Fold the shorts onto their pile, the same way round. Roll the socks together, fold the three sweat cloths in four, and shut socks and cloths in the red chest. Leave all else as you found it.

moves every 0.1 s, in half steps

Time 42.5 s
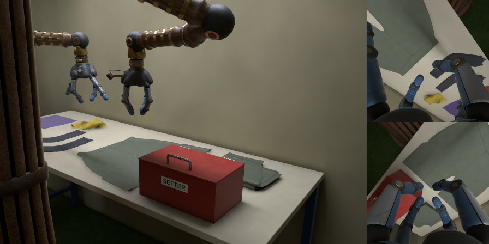C515 R456584599500600500557500582040t500470679i529500678m500530679r470500679e529494526 L384587664505600500441503419039t500529678i646500657m500470679r354500657e277507668

L478504489e497486507
L480504491501500504500e497490505
L482502491501498504500e499490504
L485502492501498504500e501492504
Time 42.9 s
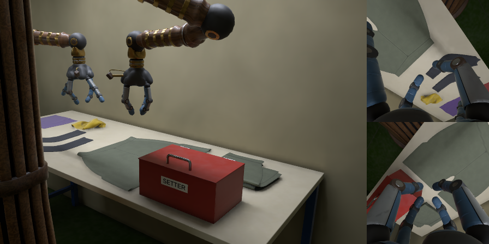C515 R456584599500600500557500582040t500470679i529500678m500530679r470500679e529494526 L380588662502600500442501418039t500529678i646500657m500470679r354500657e276505669

L487502494e501492504
L489502494500500502500
L491500495
hold
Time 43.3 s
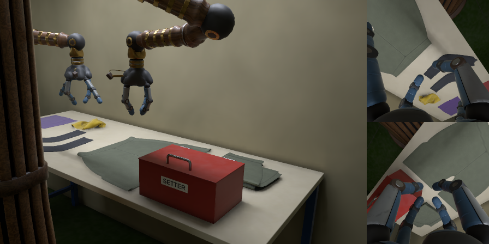C515 R456584599500600500557500582040t500470679i529500678m500530679r470500679e529494526 L378588661500600500442500418039t500529678i646500657m500470679r354500657e275504669

hold
hold
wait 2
L496500501
hold
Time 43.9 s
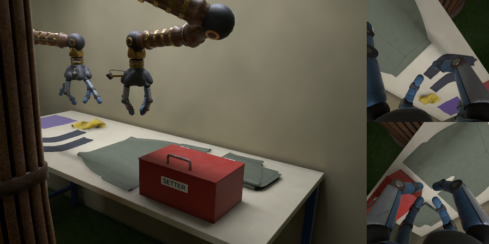C515 R457584599500600500557500582040t500470679i529500678m500530679r470500679e529494526 L378589661500600500442500418039t500529678i646500657m500470679r354500657e275503669

L498500498
hold
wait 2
R498506498e499508506 L498506498e505506503
R498518498e499518506 L498516498e505516503
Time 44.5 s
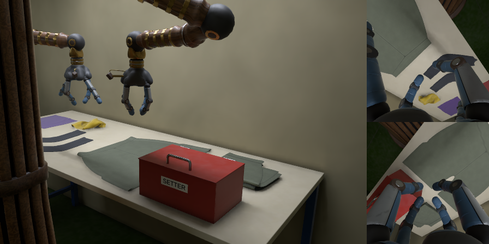C515 R456584599500600500557500582040t500470679i529500678m500530679r470500679e529495527 L378589661500600500442500418039t500529678i646500657m500470679r354500657e274504669

R500528498e501530506 L500528498e505528503
R500536498e501538504 L500536498e504538501
R498544498e499546504 L498544498e504546499
R498552498e497550505 L498552498e504548497
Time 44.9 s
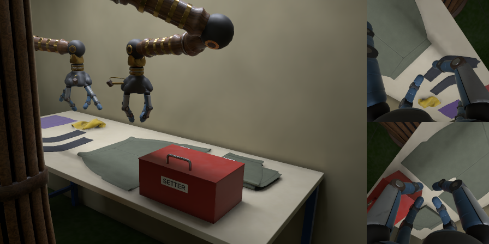C515 R456593599500600500557500582040t500470679i529500678m500530679r470500679e529503527 L378598661500600500442500418039t500529678i646500657m500470679r354500657e275512669

R498550498e497548505 L498552498e504548499
R500546498e499546504 L500546498500500500500e504546499
R500542498e499544504 L500542498e504544501
R497540496e499544504 L498540498e504542501
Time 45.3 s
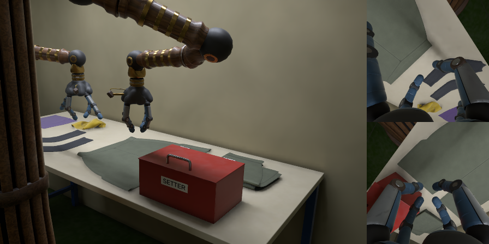C515 R457604599500600500557500582040t500470679i529500678m500530679r470500679e528513527 L378609661500600500442500418039t500529678i646500657m500470679r354500657e275522669

R497540496e499544504 L498540498e502542502
R500540498e499544504 L498540498e502544502
R500544498e499546504 L500544498e504546499
R498544498e499546504 L500544498e504544499
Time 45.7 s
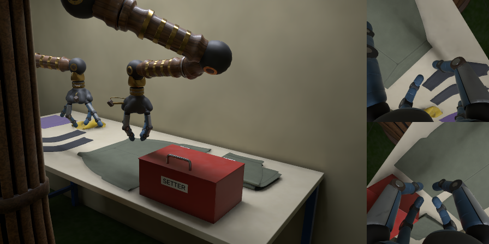C515 R456613599500600500557500582040t500470679i529500678m500530679r470500679e528523526 L378618661500600500442500418039t500529678i646500657m500470679r354500657e275532669

R498540498e499544504 L498540498e502542502
R500540498e499544504 L498540498e502542502
R500540498e499544504 L498542498e502544502
R498544498e499546506 L500544498e504546499
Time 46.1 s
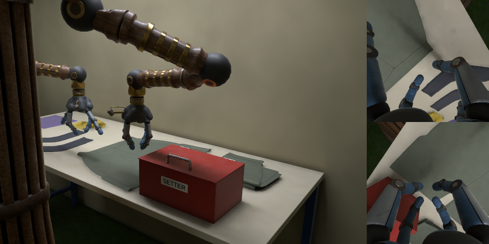C515 R456623599500600500557500582040t500470679i529500678m500530679r470500679e528533526 L378628661500600500442500418039t500529678i646500657m500470679r354500657e275542669

R498544498e499544506 L500544498e504544499
R500540498e499542504 L498540498e502542502
R500532498e501540504 L498532498e503538504
R498524498e501534506 L500524498e503532504
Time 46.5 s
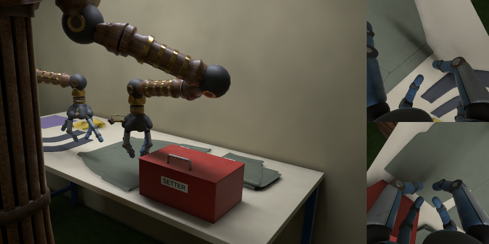C515 R456632599500600500557500582040t500470679i529500678m500530679r470500679e529542526 L377637661500600500442500418039t500529678i646500657m500470679r354500657e275551669

R498512498e501518506 L500512498e502518502
R500504498e499506504
hold
hold
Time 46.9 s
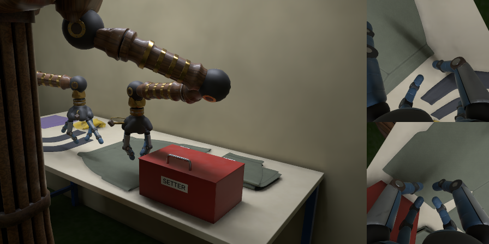C515 R456633599500600500557500582040t500470679i529500678m500530679r470500679e529544527 L378638661500600500442500418039t500529678i646500657m500470679r354500657e275553669

hold
R488508476 L503508491
R476516451 L506514485
R470520442 L507514483
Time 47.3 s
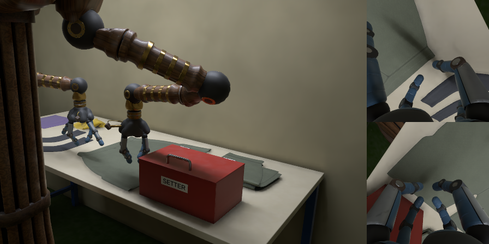C515 R453636593500600500557500582040t500470679i529500678m500530679r470500679e528546523 L379640659500600500442500418039t500529678i646500657m500470679r354500657e276555669

R468520440 L505512483
R470520442498502498500e495512479 L505514483
R471520444 L507514483
R471518444 L507514483
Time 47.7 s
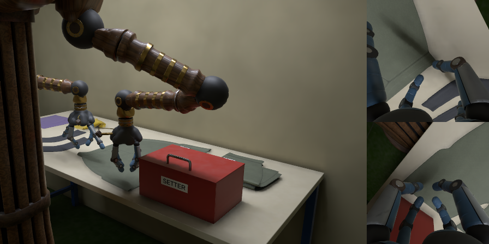C515 R447641580500600500558500581040t500470679i529500678m500530679r470500679e526549517 L380644656500600500442500418039t500529678i646500657m500470679r354500657e278557668

R473518446 L506514485
R482518464 L502514489
R491520483 L501514494
R496522490 L499516496
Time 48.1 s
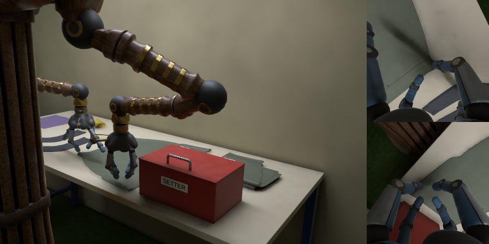C515 R444645573500600500558500581040t500470679i529500678m500530679r470500679e525551513 L381647654500600500442500418039t500529678i646500657m500470679r354500657e279559668

R497520492 L500516498
R497518492 L499514496
R497520492 L499512496
R496520490 L499514496
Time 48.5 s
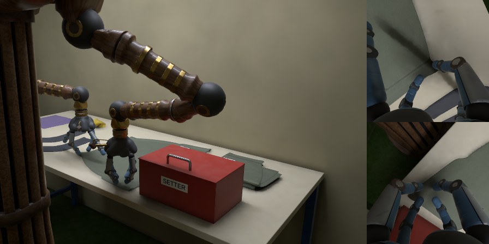C515 R443650572500600499558500581040t500470679i529500678m500530679r470500679e524553512 L381650653500600500442500418039t500529678i646500657m500470679r354500657e280561667

R497518492 L499514496
R497510494 L500508498
hold
hold
R500500500
